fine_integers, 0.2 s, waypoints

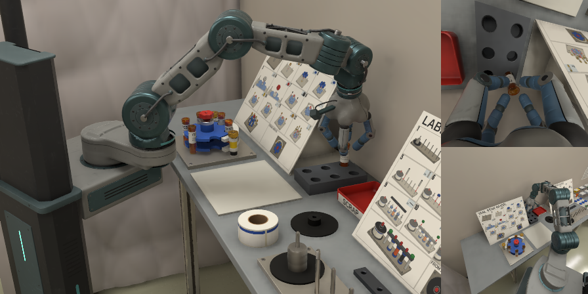R 451 -468 91, 26 16 -95, 87 38 30, 34, tips 0 -27 158, 27 0 157, 0 27 157, -27 0 157. Base. Camera -757 -1177 687, 66 63 -40, 68 -73 -4
45115,-46841,9108,16198,25041,4252,3435,0,-2669,15782,2711,0,15739,0,2665,15717,-2673,0,15747,0,0,0

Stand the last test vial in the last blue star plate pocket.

45115,-46856,8595,16192,25031,4242,3453,0,-2665,15784,2726,0,15738,0,2748,15722,-2752,0,15750,-2,0,0
